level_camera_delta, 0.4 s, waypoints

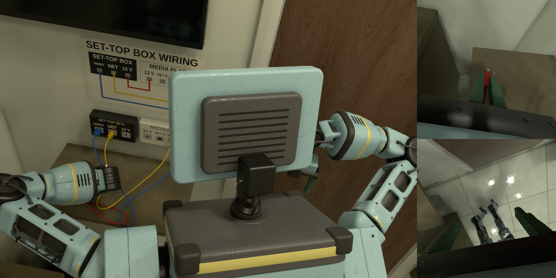R 317 768 691, 0 100 1, 97 0 -24, 110. L -357 946 742, -73 65 23, 31 1 95, 11. Base. Camera 1010, 7 66 75, 99 -11 0

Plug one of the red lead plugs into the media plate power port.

R500500500 L556442534501555499489 B500500500
